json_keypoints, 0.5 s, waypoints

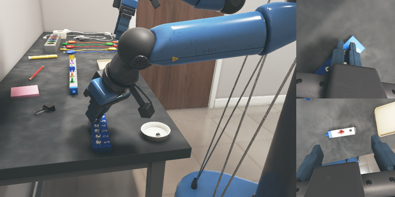R 486 -214 915, 27 2 -96, 7 -100 0, 94. L 539 101 775, 41 -42 -81, -71 -70 1, 11. Camera 478 622 1049, -11 -91 -40, -99 10 6
{"right": {"points": [453.1, -215.8, 1030.4, 481.7, -157.1, 914.7, 489.4, -270.8, 915.0]}, "left": {"points": [490.1, 151.6, 872.4, 528.6, 90.3, 775.4, 550.4, 112.0, 775.3]}}

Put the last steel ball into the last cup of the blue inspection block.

{"right": {"points": [453.1, -215.9, 1030.4, 481.6, -157.2, 914.7, 489.3, -270.9, 915.1]}, "left": {"points": [489.3, 151.5, 870.2, 526.3, 88.8, 773.3, 551.0, 113.3, 773.1]}}
